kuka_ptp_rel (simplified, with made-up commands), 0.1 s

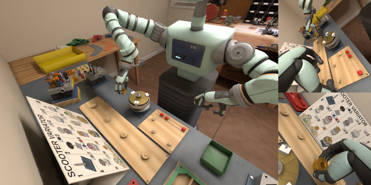R joints 114 67 -106 127 -138 64 -112, 477 -133 156, 0 0 -100, 98 20 0, 26, tips 12 19 104, 20 57 105, 6 59 105. L joints 39 73 -4 118 143 -102 5, 398 249 225, -3 -6 -100, -24 97 -5, 27, tips 13 -12 90, 13 -67 92, 5 -37 62. Torso joints 231. Base. Camera 770 292 580, -52 -54 -66, -70 71 -4

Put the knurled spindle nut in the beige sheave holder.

R: PTP_REL {A1 0.11, A2 0.06, A3 0.03, A4 0.05, A5 0.09, A6 0.06, A7 -0.06}
R: GRIP(11.5)
L: PTP_REL {A1 4.07, A2 -2.35, A3 -3.47, A4 0.30, A5 -0.08, A6 -1.90, A7 1.28}
